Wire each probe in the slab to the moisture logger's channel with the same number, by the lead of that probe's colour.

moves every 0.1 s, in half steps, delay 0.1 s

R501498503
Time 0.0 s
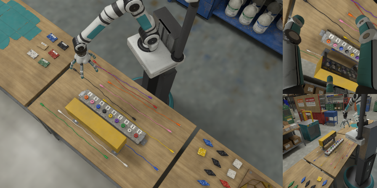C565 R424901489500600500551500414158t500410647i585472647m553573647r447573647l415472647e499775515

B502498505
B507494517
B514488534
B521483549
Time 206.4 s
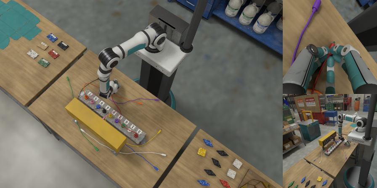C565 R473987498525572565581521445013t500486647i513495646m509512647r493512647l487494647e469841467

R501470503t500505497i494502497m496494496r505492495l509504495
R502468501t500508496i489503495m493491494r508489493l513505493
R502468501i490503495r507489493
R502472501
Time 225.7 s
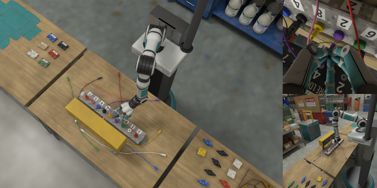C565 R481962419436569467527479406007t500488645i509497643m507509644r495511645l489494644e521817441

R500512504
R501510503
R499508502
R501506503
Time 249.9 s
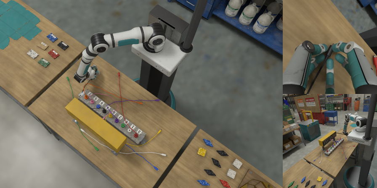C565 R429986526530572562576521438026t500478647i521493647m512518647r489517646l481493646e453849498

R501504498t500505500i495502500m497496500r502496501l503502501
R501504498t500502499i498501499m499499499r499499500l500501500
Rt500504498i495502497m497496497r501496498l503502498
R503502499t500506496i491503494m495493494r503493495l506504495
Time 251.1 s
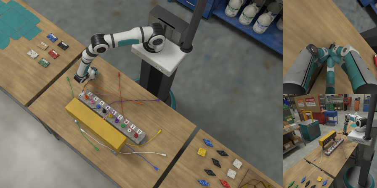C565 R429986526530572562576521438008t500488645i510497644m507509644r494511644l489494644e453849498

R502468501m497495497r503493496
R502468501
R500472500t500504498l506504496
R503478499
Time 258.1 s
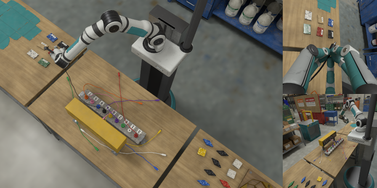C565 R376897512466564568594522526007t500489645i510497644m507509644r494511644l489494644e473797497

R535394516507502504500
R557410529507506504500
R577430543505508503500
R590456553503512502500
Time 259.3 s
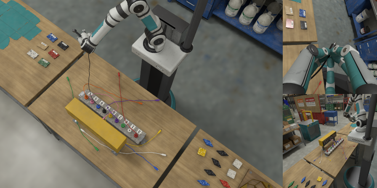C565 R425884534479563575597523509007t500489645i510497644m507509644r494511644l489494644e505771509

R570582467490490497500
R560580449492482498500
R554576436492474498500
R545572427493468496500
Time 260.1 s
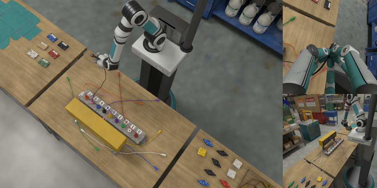C565 R447915507457570557588520542007t500489645i510497644m507509644r494511644l489494644e502775495

R531538400496448495500
R530528397498446496500
R527522395498444499500
R524516396498442499500
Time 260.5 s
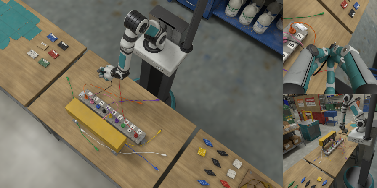C565 R453923484441572536567519572007t500489645i510497644m507509644r494511644l489494644e506779483

R524512396498442499500
R527510395498440499500
R527510395498438499500
R526508397498436499500
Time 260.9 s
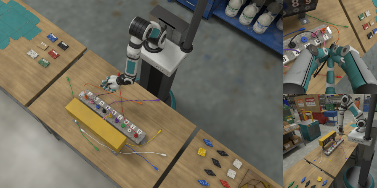C565 R458926461431572508531519593007t500489645i510497644m507509644r494511644l489494644e511781475

R526508400498434499500
R529510403497434501500
R530512406497434501500
R529514411498434499500
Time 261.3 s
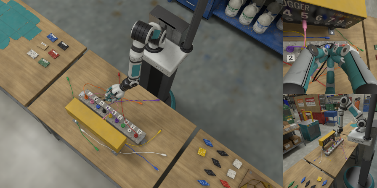C565 R465929438435572476485519597007t500489645i510497644m507509644r494511644l489494644e514783470

R529520415498434499500
R524540424498440499500
R518560434498450499500
R506568457498468499500
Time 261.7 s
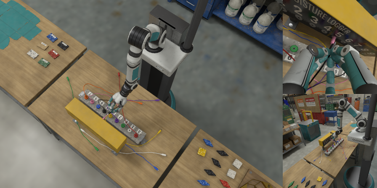C565 R472937420452573451445519581007t500489645i510497644m507509644r494511644l489494644e510788466

R496562479497486501500
R492548493497496501500
R494534499
R496522500
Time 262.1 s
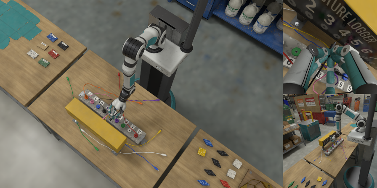C565 R472949415458573446437519575007t500489645i510497644m507509644r494511644l489494644e503801457

R497516501
hold
hold
hold
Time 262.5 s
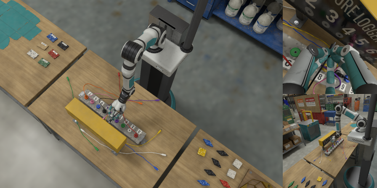C565 R472952414458573446437519575007t500489645i510497644m507509644r494511644l489494644e502805455

hold
hold
R497498505
hold
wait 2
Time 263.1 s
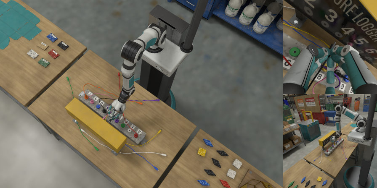C565 R472952415458573446437519575007t500489645i510497644m507509644r494511644l489494644e502805455

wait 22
R494500494
R489500487
R486498485
R486498487
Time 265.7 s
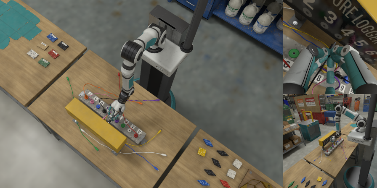C565 R471952413458573446437519575007t500489645i510497644m507509644r494511644l489494644e501805455

R490498489
R493498491
R492498493
R493498496
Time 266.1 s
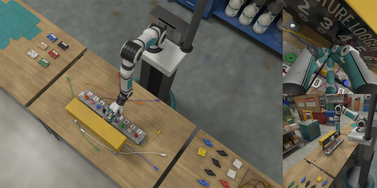C565 R468952410458573446437519575007t500489645i510497644m507509644r494511644l489494644e501806455

R495496497
R496494495
R495496497m497496497
hold
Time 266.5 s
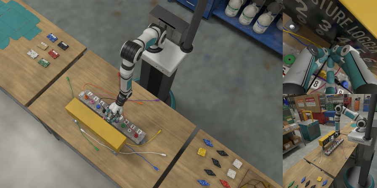C565 R468952409458573446437519575007t500489645i510497644m507509644r494511644l488495644e501806455

hold
hold
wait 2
R494496494
R493494491
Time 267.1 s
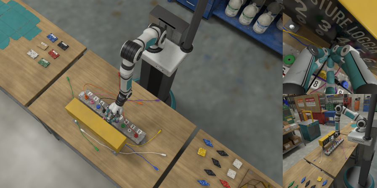C565 R467952409458573446437519575007t500489645i510497644m506509644r494511644l488495644e501806455

R492494490
R490494489
R490494489
R488494488t500502499i498501499m499498499r502495498l504503498
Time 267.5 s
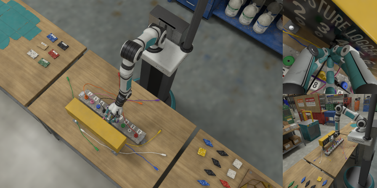C565 R467952408458573446437519575007t500489645i510497644m506509644r493511645l488495645e501805455

R488494486
R488494486
R489492487
R490492489
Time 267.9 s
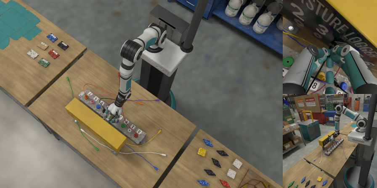C565 R466951407458573446437519575009t500489645i510497644m506509644r491512646l485495646e501805456

R492492493
R492490493t500499500i501499500m501500500r503497498l503501498
R492490493
R492490493
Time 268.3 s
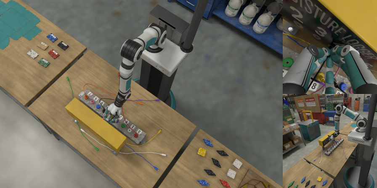C565 R466951407458573446437519575010t500489645i510497644m506510644r490513646l485495646e501804456

Rt500502499i498501499m500498499r505495497l507502497
Rt500503499i496501499m499497499r507493496l509502496
hold
Rt500500501i500500501m501500500r505496497l506501497
hold
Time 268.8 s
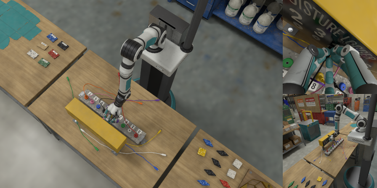C565 R465950407458573446437519575011t500488645i511497645m506510644r488513647l483495647e501804456

R497494498t500498500i501499500m502501501r504497498l505501498
R499494502t500495500i505498501m504504502r502501499l501500499
R503494506t500491501i508497502m506507503r499504500l498499500
R506494510t500492501i508497502m505507502l497499500
R514486520i506498501r498504500
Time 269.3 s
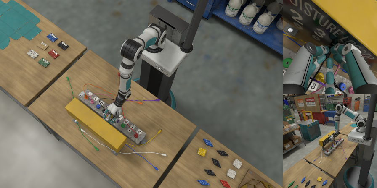C565 R466949407458573446437519575021t500481646i516495646m511515646r489515647l482494646e501804457

R522476529r499502500l498499500
R530464541
R533454547
R524464537
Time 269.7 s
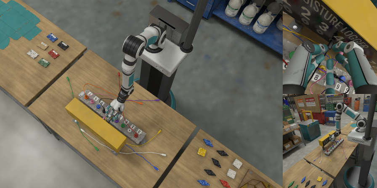C565 R471944413458572446437519575028t500478646i521493647m513518647r487518647l479493647e503799459

R510484518
hold
hold
R506464510500496500500
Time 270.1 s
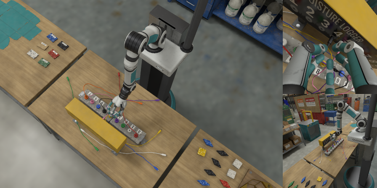C565 R473941416458573446437519575028t500478646i521493647m513518647r487518647l479493647e506794462

R517428515500488500500
R539418509500468500500
R559430495502448501500
R571452481502438501500
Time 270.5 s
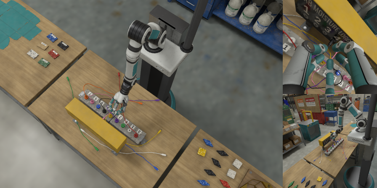C565 R479928417467573440426519564028t500478646i521493647m513518647r487518647l479493647e510784471

R575474472502436501500
R575488472502436501500
R572492473502436501500
R569496473502434501500
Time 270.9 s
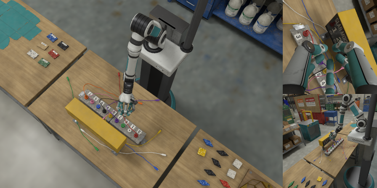C565 R496922411495573432405517525028t500478646i521493647m513518647r487518647l479493647e513778478

R566496474502434501500
R565498476503436499500
R565500476503436499500
R564504475503434499500
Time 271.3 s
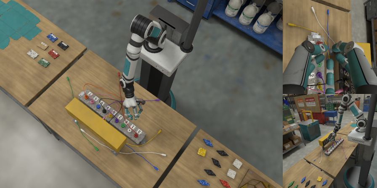C565 R511922406525575438403515480028t500478646i521493647m513518647r487518647l479493647e513779477

R561510475502434501500
R558516476500436500500
R557522478502436501500
R554530479502436501500
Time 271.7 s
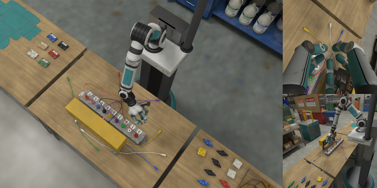C565 R524924400549576457423515438028t500478646i521493647m513518647r487518647l479493647e513784469

R551538481502438501500
R545546482502438501500
R541552482502436501500
R536558486502436501500
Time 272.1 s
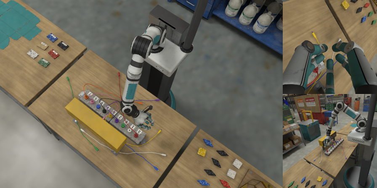C565 R535933396562577485459516410028t500478646i521493647m513518647r487518647l479493647e514796457

R530562488502438501500
R528568488502438501500
R527574490502438501500
R528578491501438503500
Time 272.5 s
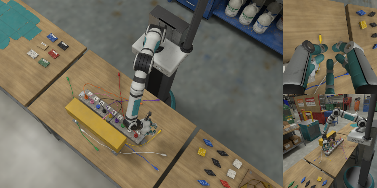C565 R542948394561577516504517402028t500478646i521493647m513518647r487518647l479493647e517814443

R527584493501438503500
R530594497501438503500
R530598501502444501500
R524580507500464500500
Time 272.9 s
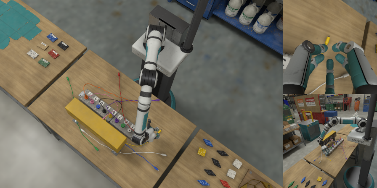C565 R547967393546577543547519414028t500478646i521493647m513518647r487518647l479493647e526838434

R513554510
R505528507497498501500
R503516506
R502506504
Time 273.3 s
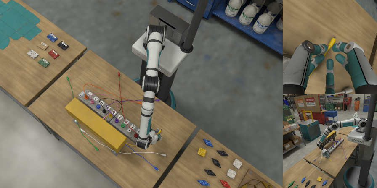C565 R550978394541577548557519420028t500478646i521493647m513518647r487518647l479493647e530853432

hold
hold
R510504511504502498500
R519512518507502495500
R524518523509502493500
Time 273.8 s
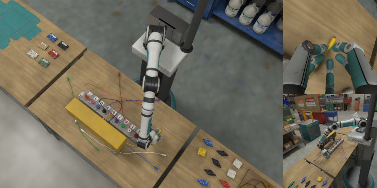C565 R551979395542577548556520420028t500478646i521493647m513518647r487518647l479493647e531854432

R522516522507502492500
R517518519
R511518513
R505518507
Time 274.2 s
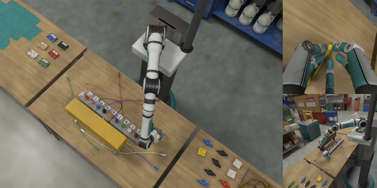C565 R556983399546572552556521420028t500478646i521493647m513518647r487518647l479493647e532860433

R501514505
R498506503
R499502502t500502500i498501500m499498500r500499500l501501500
R499502502t500505500i495502500m497495500r502496501l503502501
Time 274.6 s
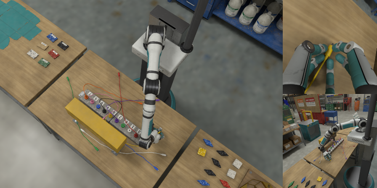C565 R556986400546572551556521420027t500478646i521493647m513518647r488517646l480493646e532862433

R497504501l503502501
Rt500505500i495502500m497495500r501496501l503502501
R496504502t500501500i497501499m498498499r500498500l501501500
Rt500504498i494502496m496495496r502495497l504503497
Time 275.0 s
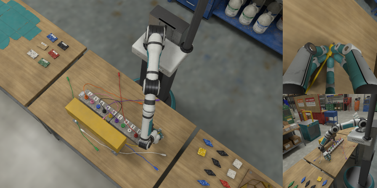C565 R556987399546572551556521420017t500483647i516495647m510513647r492514646l485494646e532864433

R499502502t500506496i490503494m494492494r504492495l507504495
Rt500507497i490503495m494492495r504491495l508504496
R501500503t500505498i493502497r503492496
R500500504
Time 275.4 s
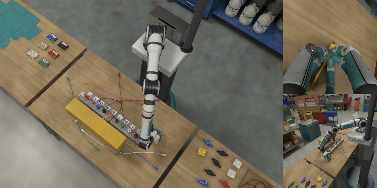C565 R556988399546572551556521420008t500488644i510496643m507509644r494511645l489494644e532865433

R500498504
R500490504t500504498
R500480504t500502499i497501499m497497498r501495498l503503498
R499470502t500504498i495502497m496495497r503493496l506504496
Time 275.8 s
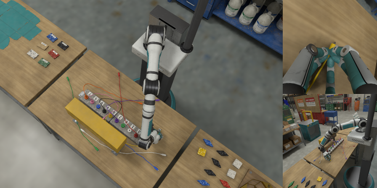C565 R556987399546572551556521420007t500488645i509496644m506509644r494511645l489494645e532864433

R499468502r503492496
R499466502i494502497m496494497l507505496
R501468503m496494496
R501470503t500505498
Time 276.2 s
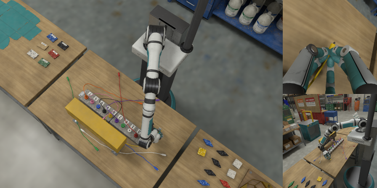C565 R556981399546573551556521420007t500488645i509496644m506508645r494511645l489494645e532858433

R501478503
R498486503i494503496r504492495
Rm495494496l508505495
Rt500505497
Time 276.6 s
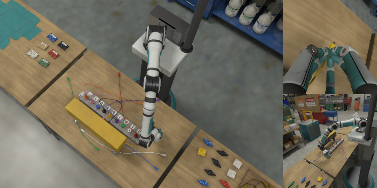C565 R556977399546573551556521420007t500488645i509496644m506508644r494511645l489494645e532853432

R501498503
hold
Rl508505496
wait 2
Rr504491495
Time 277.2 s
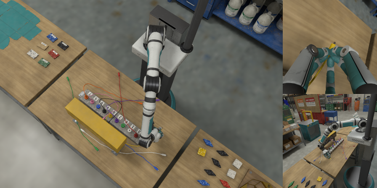C565 R556977399546572551556521420007t500488645i509497644m506508645r494511645l489495645e532853432

R500482500500504500500
R500454496500510500500
R502430480501524498500
R503422463501544498500
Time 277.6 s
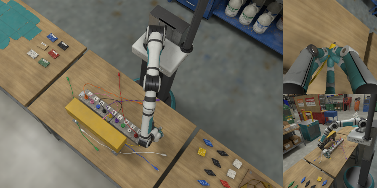C565 R556973398548572550553521418007t500488645i509497644m506508645r494511645l489495645e531849432

R503422448501558498500
R497420442501562498500
R491416441501558498500
R483410442501552498500
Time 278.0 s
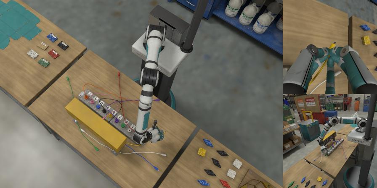C565 R557957387563572529520522404007t500488645i509497644m506508645r494511645l489495645e526834435

R480406444500544500500
R474404445500538500500
R472404449498534499500
R468402451498530499500
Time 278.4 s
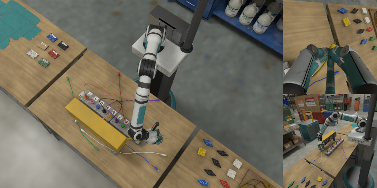C565 R553938374570572507486522403007t500488645i509497644m506508645r494511645l489495645e523819440

R465400456499526497500
R465398465499524497500
R464396479500520496500
R465394493500516493500
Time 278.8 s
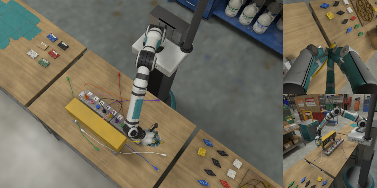C565 R545917363570571492467522408007t500488645i509497644m506508645r494511645l489495645e520808446

R466396515497512489500
R470402540496504486500
R482416566498496487500
R499438588499490490500
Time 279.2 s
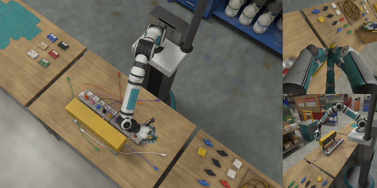C565 R538895365574565485461523411007t500488645i509497644m506508645r494511645l489495645e518796455

R516464602500484493500
R530486608500480496500
R537504607499478497500
R539518607500478500500
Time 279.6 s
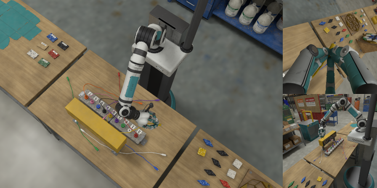C565 R541886385579561491471524408007t500488645i509497644m506508645r494511645l489495645e519785466

R536532605502478501500
R534542601501478503500
R529554596501478503500
R526564590500478504500
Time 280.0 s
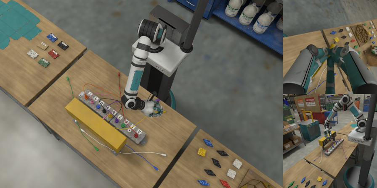C565 R549893407579562503485524404007t500488645i509497644m506508645r494511645l489495645e522780472

R523572583500480504500
R521578579500482507500
R518584573500482507500
R514588566499484506500
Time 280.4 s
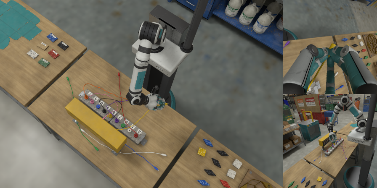C565 R554908425575564514498524403007t500488645i509497644m506508645r494511645l489495645e523782469

R514594559499486506500
R511598553499488506500
R510602543499492506500
R509604533499496506500
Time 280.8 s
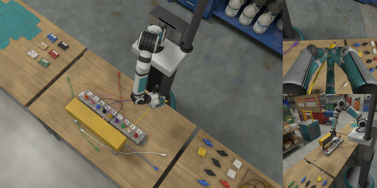C565 R557928437571567522508523403007t500488645i509497644m506508645r494511645l489495645e522791459

R505608526497498505500
R502610520497498505500
R501610514497500505500
R497610512499500506500
